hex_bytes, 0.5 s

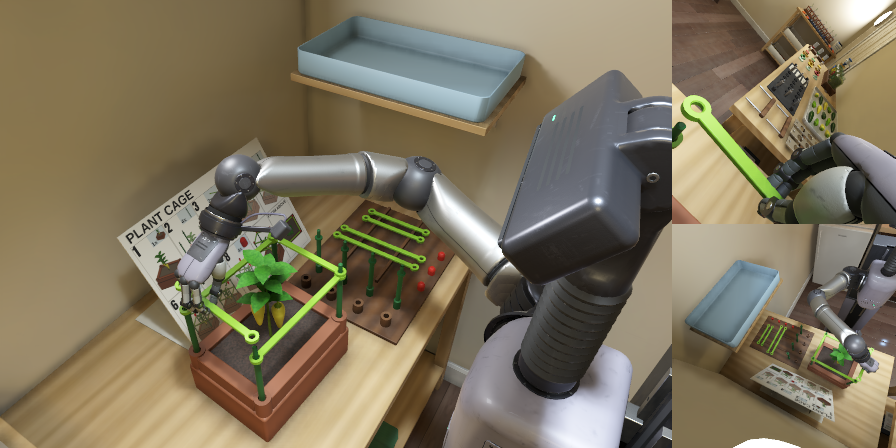R -188 605 518, -2 100 -4, -61 -4 -79, 6, tips 12 30 105, 19 50 105, 6 49 105, -8 29 53. Base. Camera 1657, 1 65 76, 100 -1 0

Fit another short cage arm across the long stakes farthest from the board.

7FE8068118077F67EEFFF800800800800800800800800800800800800800800800
